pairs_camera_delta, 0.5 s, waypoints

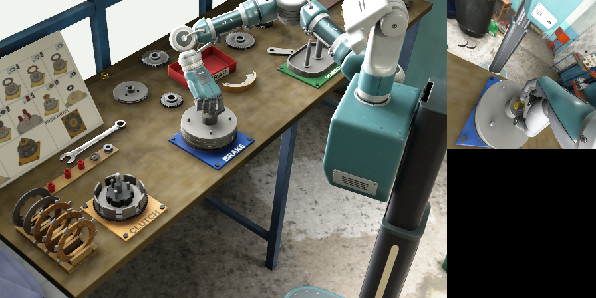R -42 -104 1744, -3 74 67, 61 54 -57, 5, tips 18 31 107, 22 60 108, 7 43 68, -10 40 60, -21 40 54. Base. Camera 2044, 3 -74 -67

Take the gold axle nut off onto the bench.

position x=+1 y=-1 z=+1 rotation rx=+2.1 ry=-47.0 rz=-42.6 grip=-5 thumb thumb_x=+1 thumb_y=+10 thumb_z=-5 index index_x=-1 index_y=-13 index_z=-7 middle middle_x=+0 middle_y=+1 middle_z=-4 ring ring_x=-1 ring_y=+2 ring_z=-4 little little_x=+0 little_y=+1 little_z=-3 | base forward=+0 left=+0 turn_left=+0.0
